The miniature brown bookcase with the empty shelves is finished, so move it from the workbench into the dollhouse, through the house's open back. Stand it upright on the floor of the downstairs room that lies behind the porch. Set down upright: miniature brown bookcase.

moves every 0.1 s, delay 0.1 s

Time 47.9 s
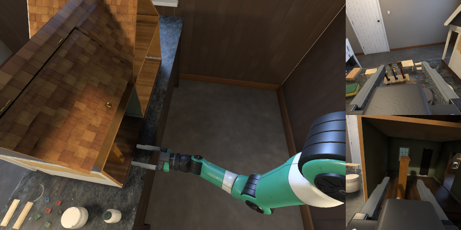C558 R465668311402501519519500598060e566634270 L413632208407527525526500597080e527633178

done
